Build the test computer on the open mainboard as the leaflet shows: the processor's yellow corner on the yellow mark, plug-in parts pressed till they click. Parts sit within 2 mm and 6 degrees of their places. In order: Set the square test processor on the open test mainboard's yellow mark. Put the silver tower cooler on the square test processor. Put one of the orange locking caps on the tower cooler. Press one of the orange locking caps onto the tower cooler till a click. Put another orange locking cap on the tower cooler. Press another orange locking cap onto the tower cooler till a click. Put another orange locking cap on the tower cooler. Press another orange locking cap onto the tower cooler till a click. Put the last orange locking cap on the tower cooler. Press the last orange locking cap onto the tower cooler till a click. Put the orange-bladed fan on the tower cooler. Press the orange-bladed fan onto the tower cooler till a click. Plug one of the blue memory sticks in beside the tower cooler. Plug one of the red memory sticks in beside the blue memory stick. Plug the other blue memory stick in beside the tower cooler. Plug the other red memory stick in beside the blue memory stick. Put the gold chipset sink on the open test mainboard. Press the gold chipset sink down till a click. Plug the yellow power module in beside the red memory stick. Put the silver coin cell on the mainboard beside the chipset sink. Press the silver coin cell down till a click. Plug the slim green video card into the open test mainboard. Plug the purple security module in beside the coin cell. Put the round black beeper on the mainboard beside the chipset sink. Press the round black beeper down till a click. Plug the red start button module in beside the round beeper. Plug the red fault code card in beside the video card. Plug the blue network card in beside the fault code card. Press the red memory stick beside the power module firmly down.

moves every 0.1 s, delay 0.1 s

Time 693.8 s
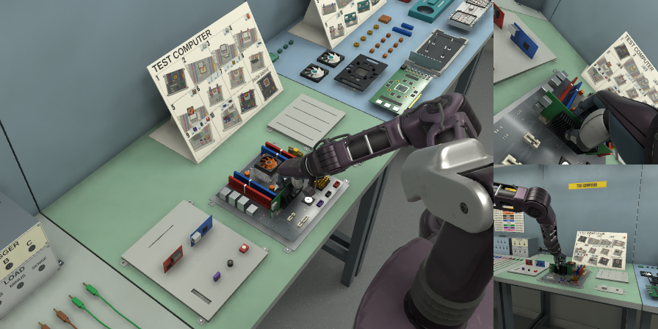C546 R526745463503600506422499562007t513528604i520548605m505548603r492536547l482535543e592659429

R501495498
hold
hold
Rt505539477i495480490m499482490
Rt501515495i498493497m499493497
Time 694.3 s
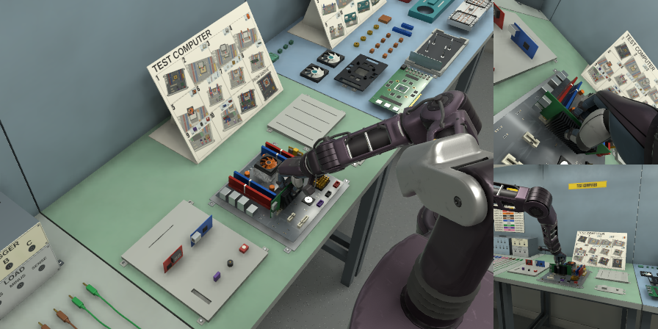C546 R526744463504600505422500562008t513528604i521549605m505549604r492536547l482535543e593658429

Rt500499500i500501500m500501500
R501496498t500497500i500503500m501503500
Rt500495500i500505500m501504500
Rt500492500i500508500m500509500r500498503l500500502
Rt500495500i499507499m500509500r500499503l500499503
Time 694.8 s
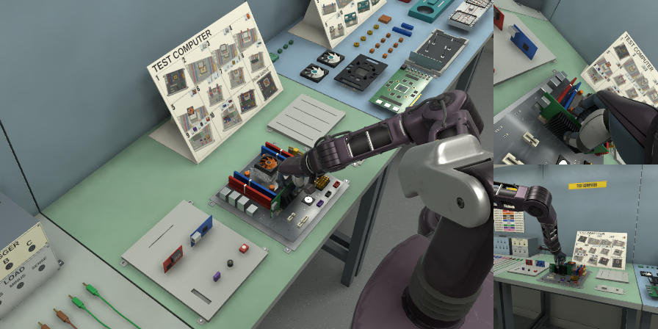C546 R527743463504600505422500562017t513524604i521553606m506553605r492536547l482535543e593658429

Rt500498500i499504499m500504500r500498506l501498505
Ri499500500r500500504l500499503
R499499499m500498500r500500502l500500503
R500496499r500500502l500500501
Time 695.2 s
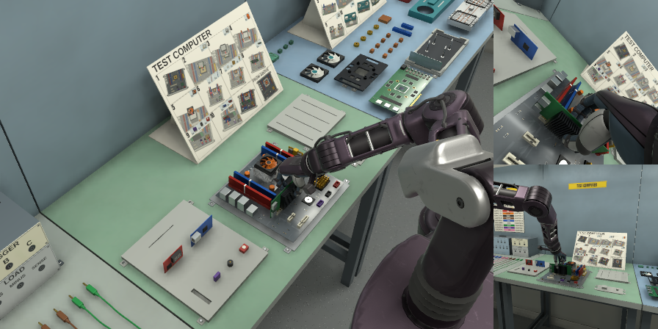C546 R527744463504600505422500562026t513520604i520558605m505559605r492534552l482533547e593658429

R500488498l501500501
R499480497l501500501
R492479490r500500501l500500501
R484484481r500500501l500500501
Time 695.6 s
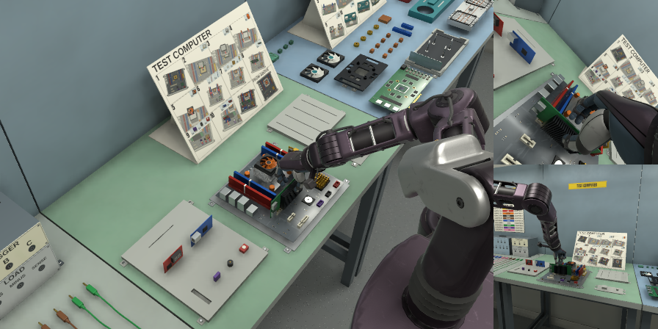C546 R527739463504600505422500562025t513520604i520557605m505558605r492534554l482533549e595656429

R474493468499500500500
R465499458r500499501e479504506
R461502452499500501500e471506507
R459503450499500502500e466507507
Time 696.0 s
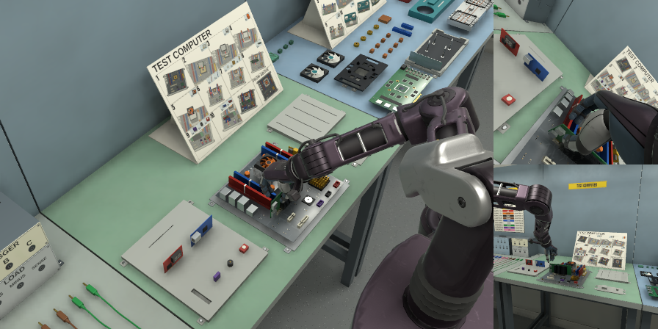C546 R515735449504600504422500562025t513520604i520557605m505558605r492534555l482533550e591656430

R459504450498499501500
R459503450498499501500
R459503449
R460504450499500501500e452515497
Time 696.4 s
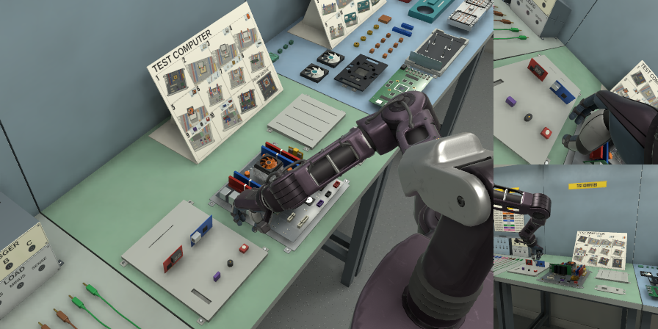C546 R498737428502600502421500562025t513520604i520557605m505558605r492534555l482533550e575661432

R464510454499500501500e453517493
R469517461499500501500e459519490
R480523475e473520490
R491524488e487516493
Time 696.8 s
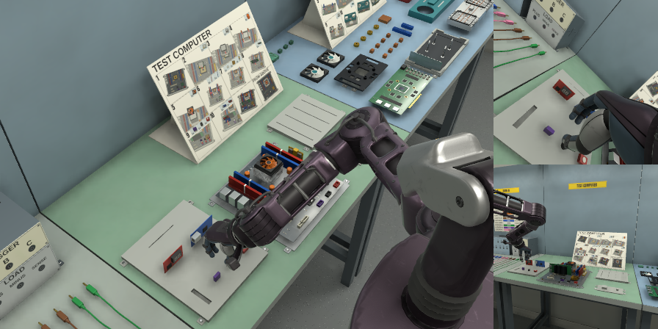C546 R484742411501600500421500562025t513520604i520557605m505558605r492534555l482533550e556668430

R499515496
R501505498
hold
hold
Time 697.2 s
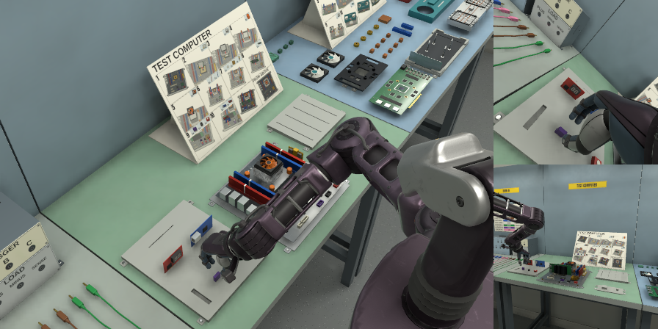C546 R483748410501600500421500562025t513520604i520557605m505558605r492534555l482533550e552672427

hold
R500508499t500504499i500497499m500499500
R500517500t501520494i499490497m499491497r500501498l500500499
R500519499t500508498i500496499m500497499r500500499l500499500
R500515499t502522492i499489497m500489496r500500498l500500499
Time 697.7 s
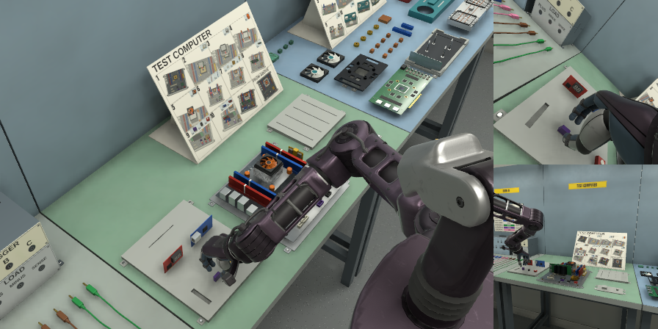C546 R483750409501600500421500562021t513522604i520556605m505557605r492534555l482533550e552675427

R500508499500500501500t500499501i500501501m500500501r500500501l500500501
Rt499488504i501505502m500504503
Rt499485505i501507502m500506503
Rt499488503i501505501
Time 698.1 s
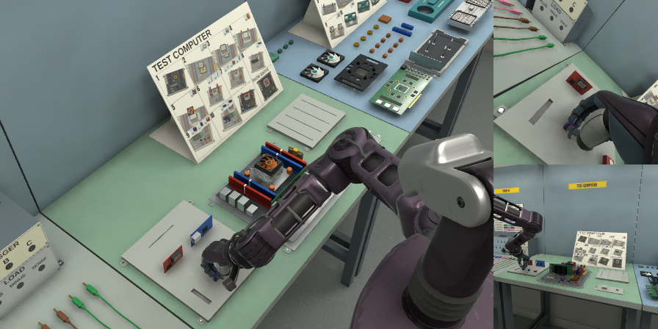C546 R483755409500600500421500562008t513532602i519552604m505552604r492534555l482533550e552677426

Rt500497501i500501500m500501500
hold
hold
hold
